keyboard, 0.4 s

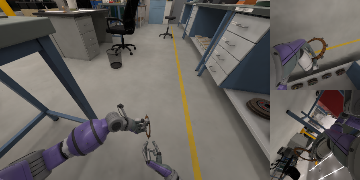R 85 558 144, -9 -3 100, -99 -7 -9, 22, tips 15 28 124, 24 65 126, 7 66 125, -10 40 66. L 86 503 239, 98 7 19, 7 -100 1, 2, tips 17 -34 107, 19 -57 108, 7 -44 64, -10 -42 57. Base. Head 14 45. Camera 895, 0 70 71, 100 0 0

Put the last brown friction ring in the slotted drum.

R> w7 x1 L> x2
